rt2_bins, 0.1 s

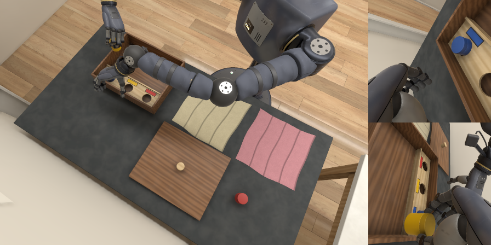R 635 -268 137, 47 6 -88, -11 99 1, 33, tips 16 22 124, 22 71 126, 5 70 126, -12 64 122, -27 65 109. L 729 -63 113, 36 31 -88, -64 76 0, 75, tips 15 -2 125, 21 -91 126, 4 -92 125, -12 -91 122, -27 -92 108. Base. Camera 655 415 870, -15 -28 -95, -89 46 1

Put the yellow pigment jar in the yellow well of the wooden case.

0 128 128 128 128 128 128 207 128 128 128 128 128 128 128 128 128 128 128 128 128 128 128 128 128 128 128 128 128 57 128 128 128 128 128 128 128 128 128 128 128 128 128 128 128 125 128 139
